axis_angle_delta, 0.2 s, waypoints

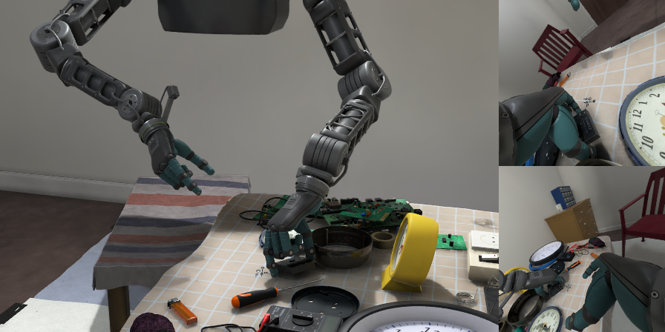R 542 151 145, -14 78 -61, 99 9 -11, 53, tips 15 0 124, 15 94 126, 7 43 75, -10 40 66. L 604 356 15, 17 20 -97, -78 63 0, 45, tips 15 -6 124, 15 -88 126, 6 -43 75, -10 -40 66. Base. Camera 1736 636 582, -91 -29 -30, -31 95 0

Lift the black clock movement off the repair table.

right position: 0.0 0.0 0.0; gripper: 5.4; thumb: 0.0 0.0 0.0; index: 0.0 0.0 0.0; middle: 0.0 0.0 0.0; ring: 0.0 0.0 0.0
left position: 0.0 0.0 -0.1; gripper: 4.5; thumb: 0.0 0.0 0.0; index: 0.1 0.0 0.0; middle: 0.0 0.0 0.0; ring: 0.0 0.0 0.0
base: 0.0 0.0 0.0
